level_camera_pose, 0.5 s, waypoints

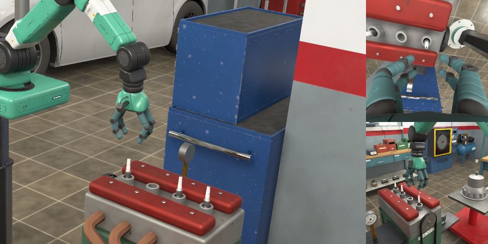R -91 669 1711, 4 99 12, -93 0 36, 50, tips 18 -33 146, 18 33 146, -18 32 147, -18 -32 147. Camera 1754, 3 34 94, 100 -9 0
R477667678504599512407500536050t500500500i500500500m500500500r500500500

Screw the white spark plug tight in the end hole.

R477668678i500501500
